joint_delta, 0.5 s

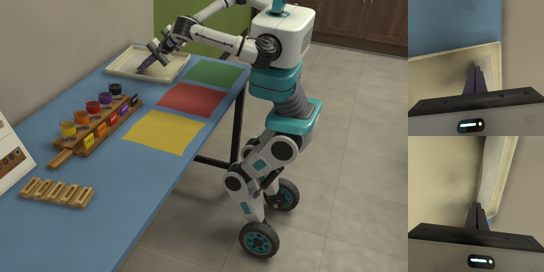R joints 102 17 -124 78 -121 40 -12, 706 -80 29, 70 11 -71, 70 10 71, 2. L joints 104 14 -125 83 56 -56 8, 678 108 29, 70 11 -71, 70 11 71, 2. Torso joints 284. Base. Camera -395 1803 961, 33 -77 -55, -91 -42 4

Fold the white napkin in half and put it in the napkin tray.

R500500500500500500500514 L500500500500500500500514 B500500500
